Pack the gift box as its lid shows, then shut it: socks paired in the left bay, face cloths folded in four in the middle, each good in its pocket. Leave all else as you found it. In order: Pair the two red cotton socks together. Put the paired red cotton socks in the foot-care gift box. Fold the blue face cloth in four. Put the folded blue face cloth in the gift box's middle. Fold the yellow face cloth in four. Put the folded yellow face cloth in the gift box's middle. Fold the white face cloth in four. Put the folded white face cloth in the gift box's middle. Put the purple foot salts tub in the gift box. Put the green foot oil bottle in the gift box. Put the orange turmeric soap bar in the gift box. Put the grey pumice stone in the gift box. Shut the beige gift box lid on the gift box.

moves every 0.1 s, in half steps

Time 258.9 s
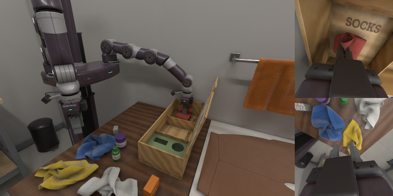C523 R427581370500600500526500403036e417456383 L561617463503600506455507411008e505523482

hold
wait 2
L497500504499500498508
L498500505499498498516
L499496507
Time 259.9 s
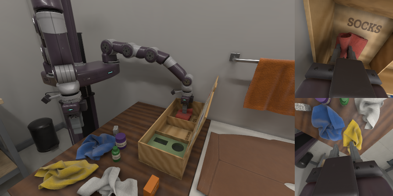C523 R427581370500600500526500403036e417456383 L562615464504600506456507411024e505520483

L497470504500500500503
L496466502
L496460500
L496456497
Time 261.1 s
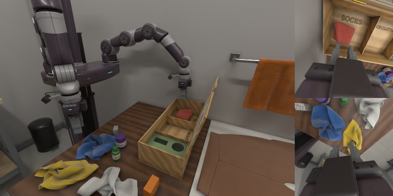C523 R427581370500600500526500403036e417456383 L556587460506600498455501411027e502487483

hold
L499498503
hold
hold
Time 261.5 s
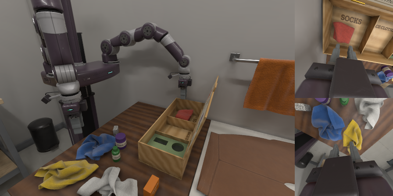C523 R427581370500600500526500403036e417456383 L556587460505600498455501411027e501487483

hold
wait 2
L502510504503504501500
L507526505504506500506
L514540509507510501500
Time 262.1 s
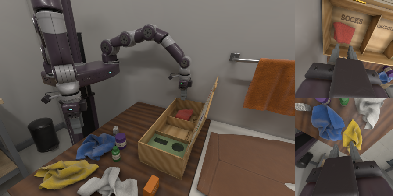C523 R427581370500600500526500403036e417456383 L556590460505600499453502412033e502490482

L517548511509512500505
L518552513511512499500
L517552511510512497500
L514540509508510498500
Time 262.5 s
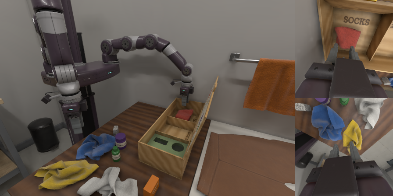C523 R427581370500600500526500403036e417456383 L560600462505600506446508416038e505503481

L508528507506508499500
L503512505
L499502503501500497503
L498498501499500498500
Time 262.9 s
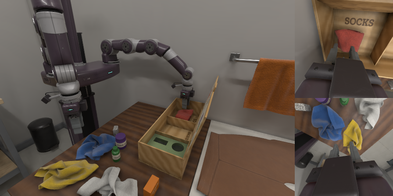C523 R427581370500600500526500403036e417456383 L562604463506599509443510418041e505508481

hold
hold
hold
L501504506500494500500
L504510507500490500497
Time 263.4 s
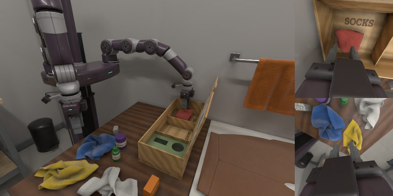C523 R427581370500600500526500403036e417456383 L562605463506599509444510418041e505509481

L503508505500492500500
hold
L499498503500498500500
L501506506500490500500
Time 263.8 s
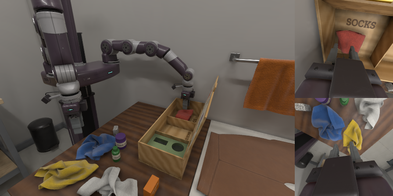C523 R427581370500600500526500403036e417456383 L563606464505599509447510416038e505511481

L506518511500482500500
L506528511500486500497
L503530505499494498500
L499530503
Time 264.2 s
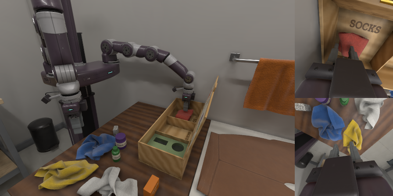C523 R427581370500600500526500403036e417456383 L564611465504599509455510411035e505520482

L496530502
L495524503
L495516503
L495508503
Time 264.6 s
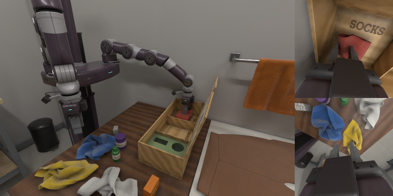C523 R427581370500600500526500403036e417456383 L563617465505599509455510411035e504525483

hold
hold
hold
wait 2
L495498498500500500494
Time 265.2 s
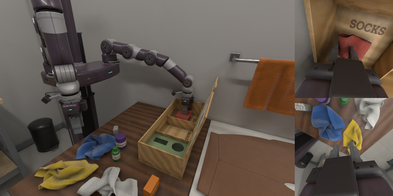C523 R427581370500600500526500403036e417456383 L563617465505599509455510411035e504525483

L495500496500500500487
L495500494
L493498495500500500490
L493498495500500500490
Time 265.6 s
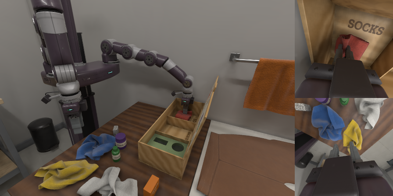C523 R427581370500600500526500403036e417456383 L563617464505599509455510411013e504526482

L493498495500500500496
L495500496
L495498496
hold
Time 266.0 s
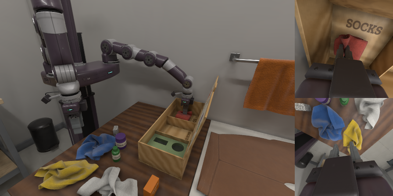C523 R427581370500600500526500403036e417456383 L562617463505599509455511411008e504526481

hold
hold
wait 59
L496500502500500500497
hold
